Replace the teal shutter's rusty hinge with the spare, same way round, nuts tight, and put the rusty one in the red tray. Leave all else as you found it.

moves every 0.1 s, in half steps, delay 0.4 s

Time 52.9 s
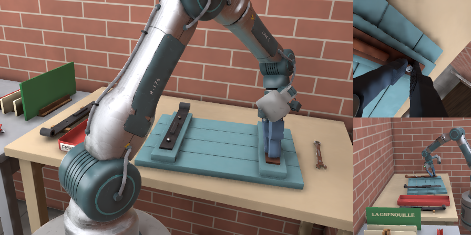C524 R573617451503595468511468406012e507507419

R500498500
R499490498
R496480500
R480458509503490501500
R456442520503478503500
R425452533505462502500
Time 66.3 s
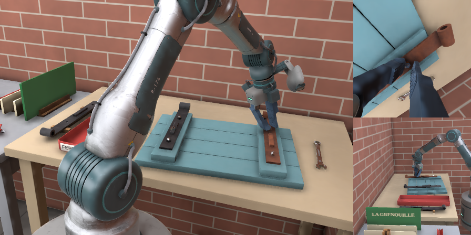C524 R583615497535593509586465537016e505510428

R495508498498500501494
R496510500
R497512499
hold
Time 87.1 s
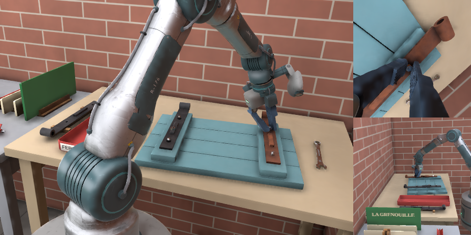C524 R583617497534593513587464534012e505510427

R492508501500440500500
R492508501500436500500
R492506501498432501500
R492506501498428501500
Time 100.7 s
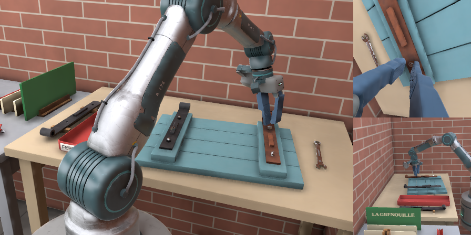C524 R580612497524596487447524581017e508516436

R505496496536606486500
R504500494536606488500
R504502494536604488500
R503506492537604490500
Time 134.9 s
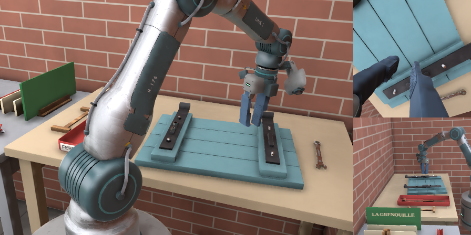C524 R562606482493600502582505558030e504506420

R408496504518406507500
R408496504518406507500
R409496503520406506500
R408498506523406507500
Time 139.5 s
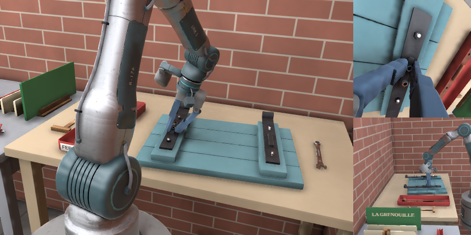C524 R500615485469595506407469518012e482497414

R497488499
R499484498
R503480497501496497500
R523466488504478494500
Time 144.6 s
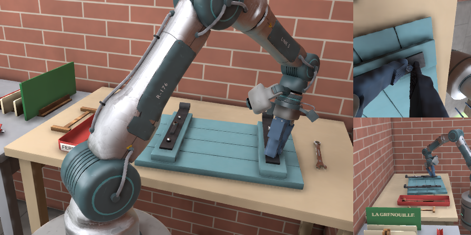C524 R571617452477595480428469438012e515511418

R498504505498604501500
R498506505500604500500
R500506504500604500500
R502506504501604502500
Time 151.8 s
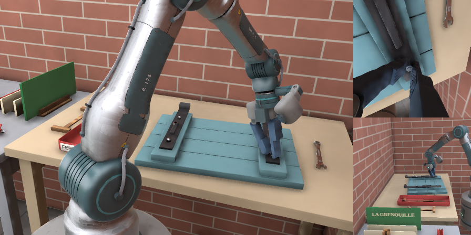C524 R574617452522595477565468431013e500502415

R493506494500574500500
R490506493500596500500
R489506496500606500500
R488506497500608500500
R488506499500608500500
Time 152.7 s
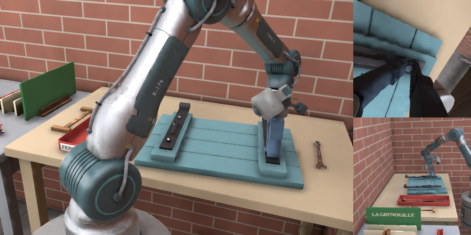C524 R572617451493594468479467408013e510509420

R492504506500608500500
R494504507500608500500
R496504506500606500500
R499504507500606500500
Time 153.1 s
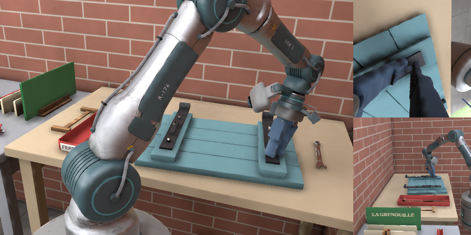C524 R571617452473594482421467449013e517512418

R499504507500606500500
R501504506500608500500
R502504505501608502500
R504504505500606500500
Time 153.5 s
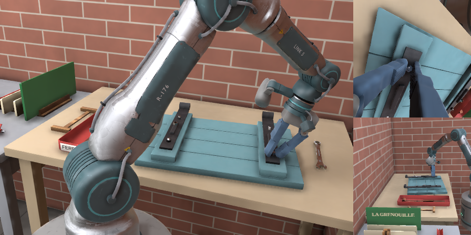C524 R570617454468594506407467519012e517510412

R505506502500606500500
R504506500500604500500
R506506499500602500500
R505506498500594500500
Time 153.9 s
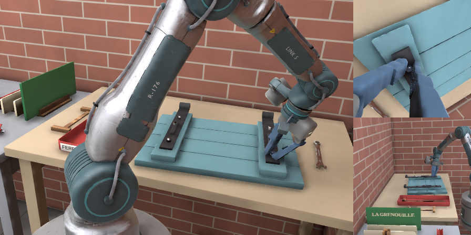C524 R571617456481594528447466578013e511505405

R503506497500584500500
R502506495500574500500
R502506495498568501500
R502506495498562501500
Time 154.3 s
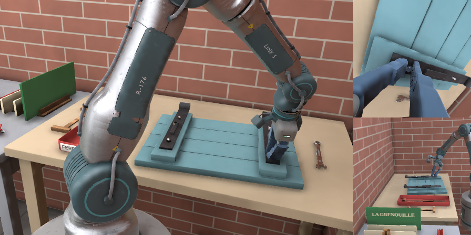C524 R573617456505594534514466593012e502499401

R499506494500556500500
R499506494500554500500
R499506494501552502500
R499506494501550502500
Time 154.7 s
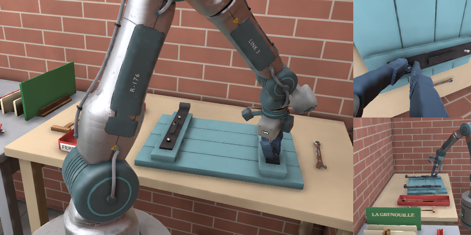C524 R574616456522594527559466573012e495497401

R499506492498550501500
R497506493498542501500
R498506495500532500504
R498502496501518502500
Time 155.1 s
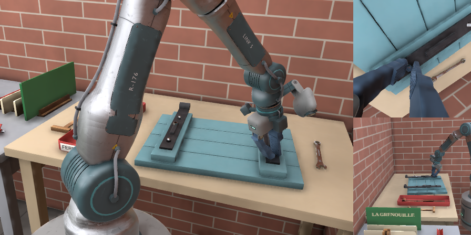C524 R575616455530594517582465546012e493497402

R498496496
R499488498
R499484498
R500486500
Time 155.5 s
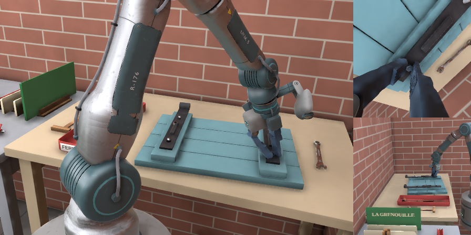C524 R575616454534594509591465522013e492497404

hold
hold
R497496499
hold
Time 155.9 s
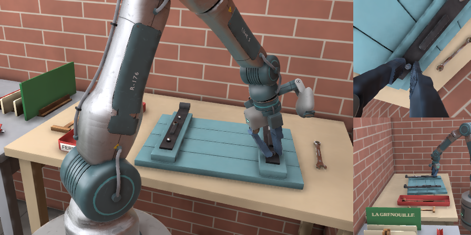C524 R575615454533594508591466521016e492497403

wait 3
R497496499
hold
hold
R497498499
R497496499495490498500
R496494500486470498500
R495492502475442498500
R495490504466418498500
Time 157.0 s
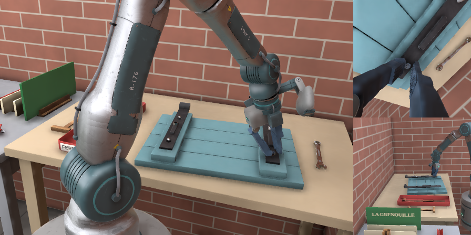C524 R575614454533594508591466521016e492497403

R494488505460404498500
R493488503458398499500
R492492501459396501500
R491494500460398503500
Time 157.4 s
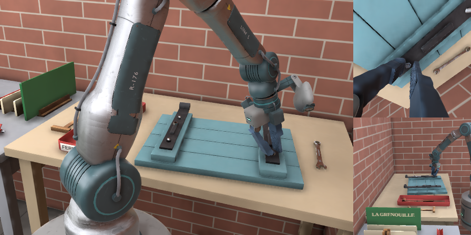C524 R575613455533594506584468544016e491497404

R490496498460398503500
R489496496460396505500
R489498496461396506500
R491498495461398506500
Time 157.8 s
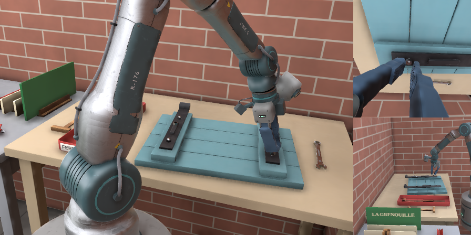C524 R574612456531595501530489595016e492497405

R492500493462398508500
R491502491461396511500
R494500492462396513500
R496496491462398513500
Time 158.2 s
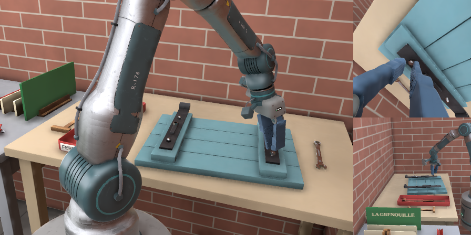C524 R572611455530595496456517588016e492497406

R498494490463398515500
R498494490463396515500
R500496491463396516500
R500496491464398518500
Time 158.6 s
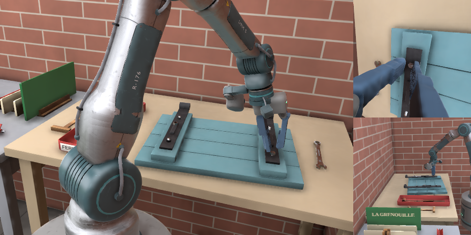C524 R571612454529595491408530526016e492498407

R503498492463398521500
R504498494463398521500
R505500496466396522500
R505502496467396524500
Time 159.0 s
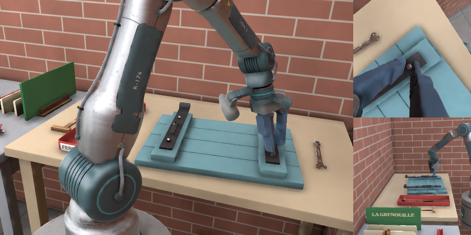C524 R571611452527595487416517449016e493498408

R505506498465398524500
R507508501465398524500
R504506500471410524500
R503504501478430519500
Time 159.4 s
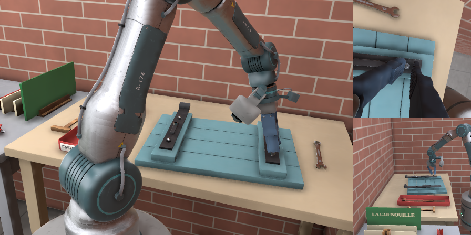C524 R572612451525595481475488404016e495499410

R500504500486454513500
R498506501
R497508499500496500500
R496508500
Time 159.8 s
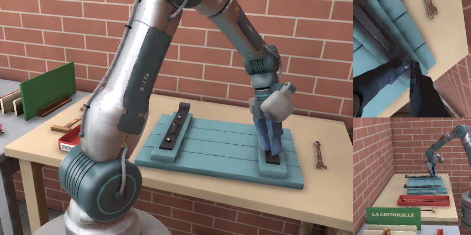C524 R574614451523594476547467418016e498501413

R496508500500500500494
R496508502
hold
hold
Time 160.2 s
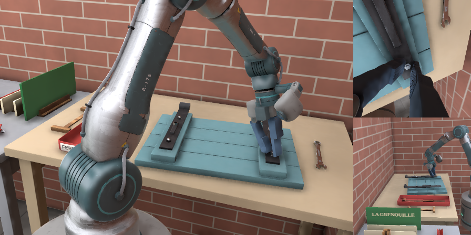C524 R574615451523594475564466432016e500502414

R497504499
hold
hold
R497504497500522500500
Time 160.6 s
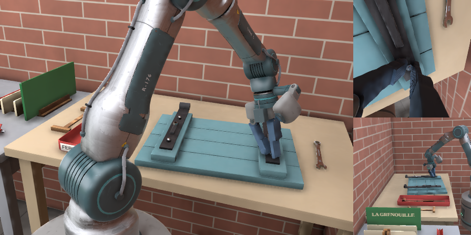C524 R574617452524594475564465432012e500502415

R495504498500546500500
R494504496500570500500
R491504495500590500500
R489504496500600500500
R490504498500602500500
R490504498500602500500
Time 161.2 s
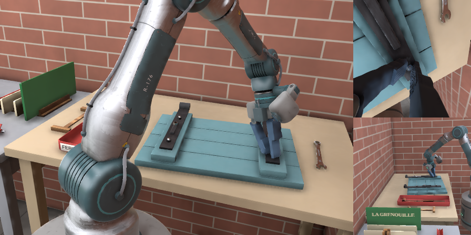C524 R573617452520594471553465423012e501503417

R491504500500602500500
R490504502500602500500
R490504502500602500500
R493504503500602500500
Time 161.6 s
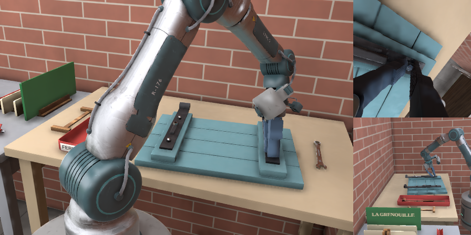C524 R572617451497594465493465407012e510509421

R493504503500602500500
R494504505500602500500
R495504504500602500500
R496504506500602500500
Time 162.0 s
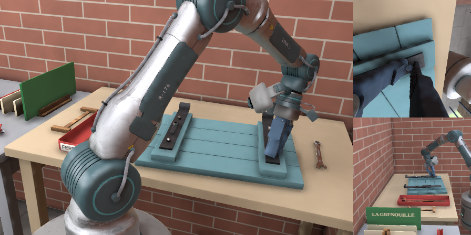C524 R571617452474594476432465436012e517512420

R496504506500602500500
R498504505500602500500
R500504504500602500500
R502504505500602500500
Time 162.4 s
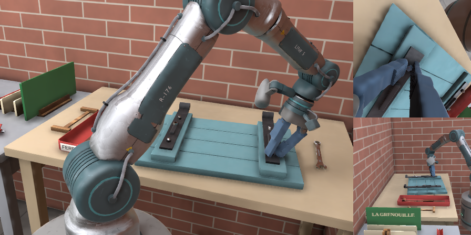C524 R570617454464593499407464498012e519511414

R502504504500602500500
R503506503500602500500
R504506500500600500500
R504506500500596500500
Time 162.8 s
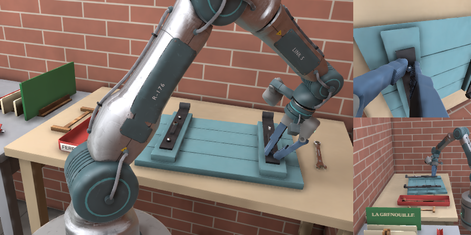C524 R571617455473593523429464561012e514506406

R504506498500592500500
R503506497500584500500
R502506495500574500500
R502506495500566500500
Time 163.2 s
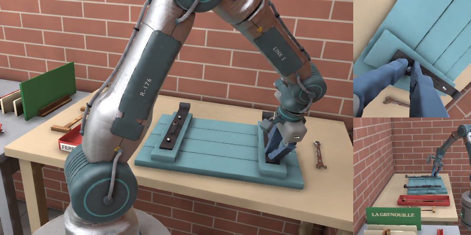C524 R572617456496593536488464593012e504500401

R499506494500558500500
R499506494500552500500
R498506495501550502500
R498506495501548502500
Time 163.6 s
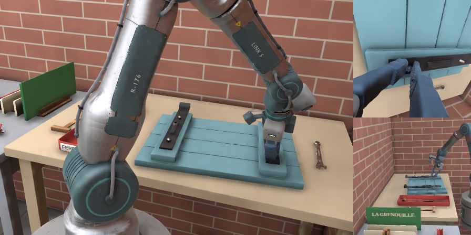C524 R574616456517593532543463582012e496497400

R498506495500546500500
R498506495498546501500
R498506495501544502500
R498506495501538502500
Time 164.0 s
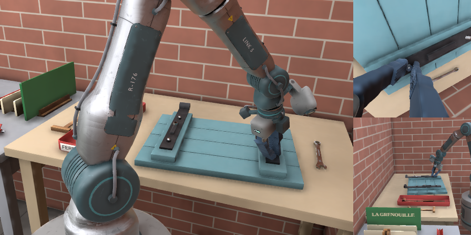C524 R574616455529593523571463559012e493496401

R498506495500530500505
R497502497500518500500
R497496497
R497490499
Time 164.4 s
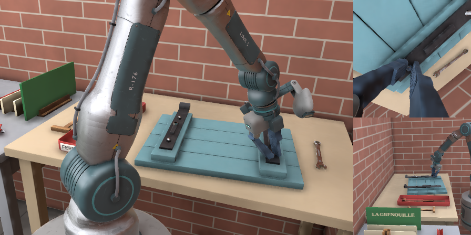C524 R575616455535593513587463534012e492497403

R499484498
hold
R499492498500500500500
hold
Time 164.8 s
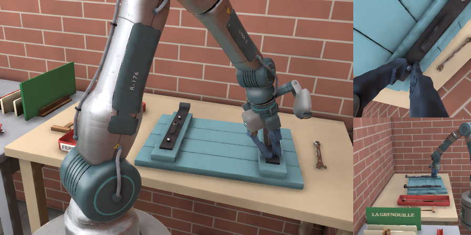C524 R575616454536593508590463521015e492497404

hold
R497494499491480500500
R496492502479456498500
R495490504468430497500
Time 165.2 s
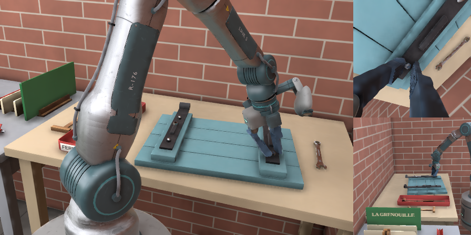C524 R575614454536593508591463521017e491496403

R494490505461410496500
R493488503457400497500
R492488501456398500500
R492492501454398501500
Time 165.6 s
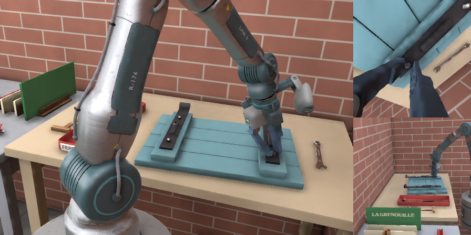C524 R575614454535593507586465537017e491496403

R491496500455398503500
R490496498456398504500
R489496496459398505500
R491498495459398507500
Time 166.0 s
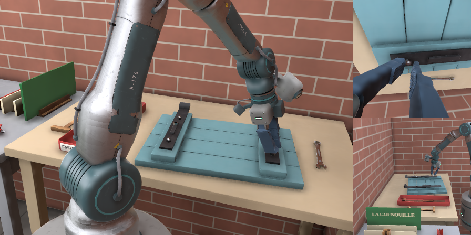C524 R574612455534594502538484591017e491497404

R492498493458398510500
R492500493458398510500
R492502493459398512500
R494500492460398513500
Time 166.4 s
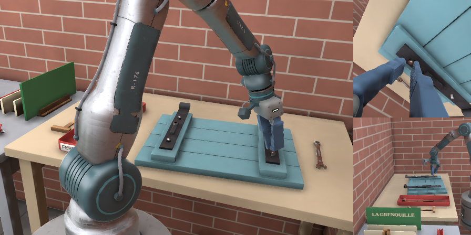C524 R572611455533594497465515592017e491497406

R498494490460398513500
R498492490459398516500
R498494490460398518500
R500498491461398520500
